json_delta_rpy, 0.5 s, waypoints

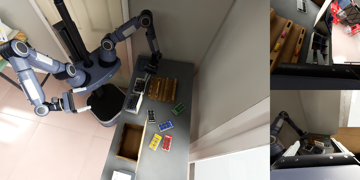R 385 -219 394, 39 91 -16, 90 -41 -12, 110. L 401 274 65, 15 -71 -69, -74 -54 40, 11. Base. Camera 869 -263 1131, -38 32 -87, 70 71 -4

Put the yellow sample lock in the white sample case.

{"right": {"position": {"x": -0.1, "y": -0.3, "z": 0.0}}, "left": {"position": {"x": 77.1, "y": 45.5, "z": 23.5}, "rotation": {"roll": 14.0, "pitch": -11.9, "yaw": -5.5}, "grip": 0.20}, "base": {"forward": -0.1, "left": -0.1, "turn_left": 0.0}}
